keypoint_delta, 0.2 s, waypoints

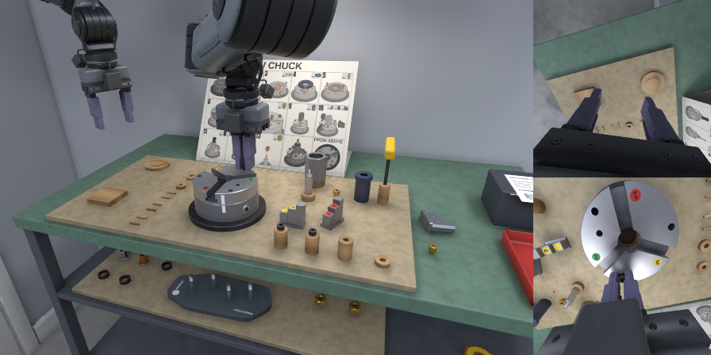R -51 279 662, 0 100 0, -92 0 39, 11. L -367 222 802, 0 100 0, 69 0 73, 62. Base. Camera 382, -1 43 90, 100 2 0

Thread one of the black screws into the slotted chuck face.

R499502500510499496491500503 L500501500499500500499500501 B501500500
